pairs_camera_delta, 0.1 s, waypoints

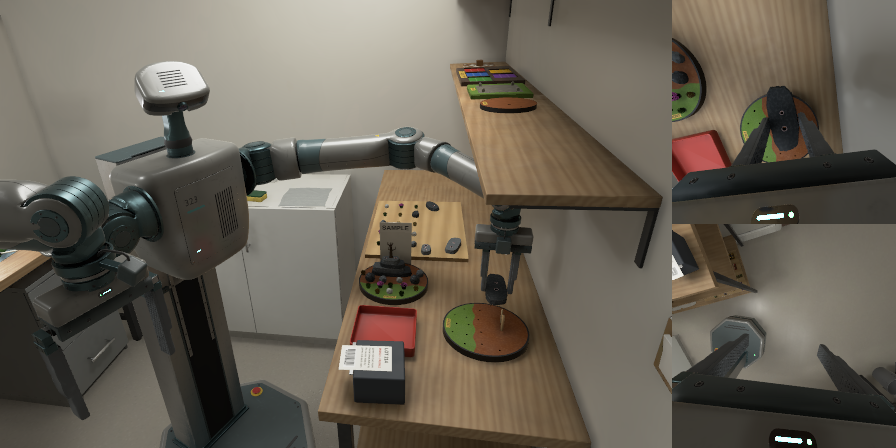R -302 217 641, 6 89 44, -55 40 -73, 128. L 413 161 1142, 6 89 45, 96 8 -27, 53. Base. Camera 780, -6 -90 -44

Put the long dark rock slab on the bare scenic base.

R: position x=+0 y=+0 z=+0 rotation rx=+0.0 ry=+0.0 rz=-0.1 | L: position x=+2 y=+31 z=-41 rotation rx=-0.6 ry=-2.0 rz=-1.4 grip=-6 | base forward=+0 left=+0 turn_left=+0.0
